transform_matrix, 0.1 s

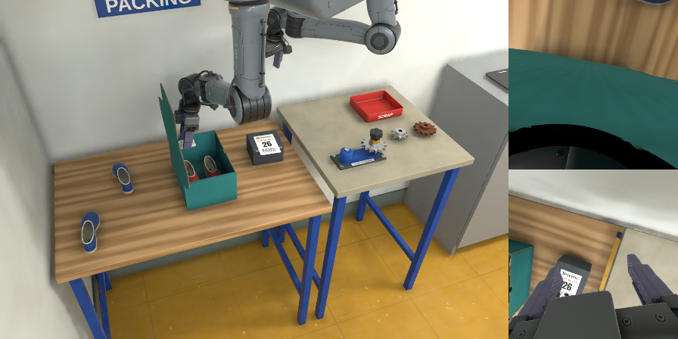R 331 -186 289, 17 2 -98, -7 -100 -3, 94. L 351 219 168, 9 18 -98, 87 -49 -1, 42. Base. Camera -623 979 1083, 50 -57 -65, -75 -66 0
right matrix: 0.982 -0.070 0.175 0.331 -0.074 -0.997 0.018 -0.186 0.173 -0.031 -0.984 0.289; gripper: 0.094
left matrix: 0.481 0.872 0.093 0.351 0.853 -0.490 0.179 0.219 0.202 -0.006 -0.979 0.168; gripper: 0.042
base: 0.000 0.000 0.000

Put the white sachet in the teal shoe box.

right matrix: 0.983 -0.069 0.172 0.331 -0.074 -0.997 0.021 -0.186 0.171 -0.033 -0.985 0.289
left matrix: 0.476 0.873 0.100 0.351 0.854 -0.487 0.183 0.220 0.208 -0.002 -0.978 0.167; gripper: 0.039
